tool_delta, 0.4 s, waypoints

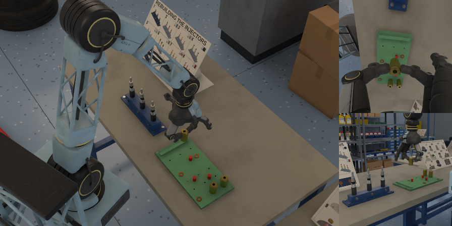R 59 1278 1043, 4 100 3, 79 -5 62, 22, tips 0 -25 158, 30 99 175, 0 20 160, -30 97 175. Camera 1434, 0 74 67, 100 0 0

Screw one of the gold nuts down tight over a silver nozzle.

R606507469500501485485t500506498i500496502m500491496r500497501
